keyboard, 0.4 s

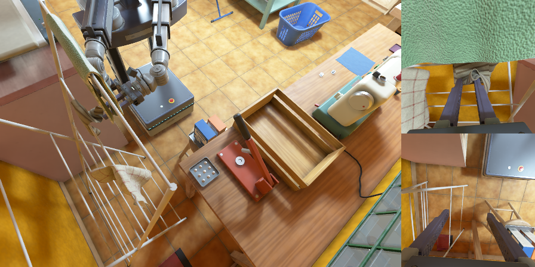R -366 803 547, 0 100 0, 79 0 62, 80. L -293 587 359, -74 9 -67, -67 1 74, 23. Camera 1613, 6 89 44, 100 -6 0

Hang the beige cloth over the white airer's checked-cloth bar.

L> z9
